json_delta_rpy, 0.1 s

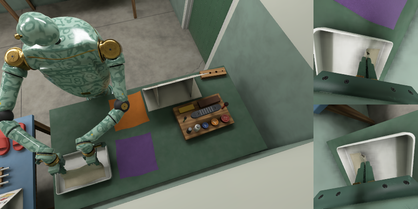R 614 -159 860, 41 6 -91, -90 -14 -42, 2. L 589 43 862, 42 6 -91, 90 13 42, 3. Base. Camera 730 399 2000, -39 5 -92, 13 99 0

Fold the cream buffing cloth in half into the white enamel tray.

{"right": {"position": {"x": -4.7, "y": -1.1, "z": -4.6}, "grip": 0.00}, "left": {"position": {"x": -5.4, "y": -0.8, "z": -4.5}, "grip": 0.05}}
